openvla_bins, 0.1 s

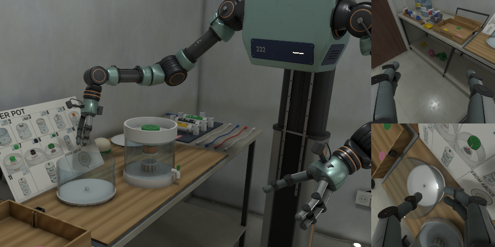R -359 61 1322, -15 98 -13, -43 6 90, 42, tips 0 -30 146, 12 29 147, -12 28 147. L 214 169 805, -84 54 -8, -25 -25 94, 126, tips 0 75 145, 12 -74 147, -12 -74 147. Base. Camera 597, 5 -96 -27

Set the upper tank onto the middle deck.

128 128 128 128 128 128 85 128 128 128 128 128 128 128 128 128 128 128 128 128 128 128 255 128 128 128 128 128 128 128 128 128 128 128 128
